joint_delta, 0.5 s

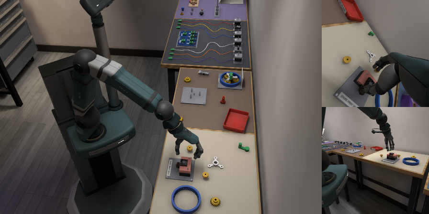R joints -35 7 113 28 -22, 467 286 85, 9 -21 -97, 61 78 -11, 58, tips 15 10 125, 24 83 125, 6 84 125. Torso joints 490. Base. Camera 1146 -160 1117, -65 33 -68, 49 87 -5

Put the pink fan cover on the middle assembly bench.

R509525519458468499t500500500i500500500m500500500 B500500500
